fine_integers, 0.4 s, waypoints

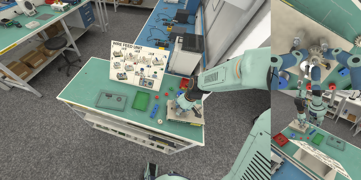R 398 62 907, 0 1 -100, -14 99 1, 31, tips 0 -23 147, 20 11 147, -20 12 147. Base. Camera 41 232 1525, 55 18 -82, 31 -95 0
39816,6185,90748,-2141,31317,151,3052,0,-2342,14698,1998,1131,14690,-2028,1168,14702,0,0,0

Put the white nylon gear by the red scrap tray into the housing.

39812,6189,90962,-1981,31331,109,2964,0,-2344,14726,1937,1075,14612,-1921,1157,14628,-73,17,-2
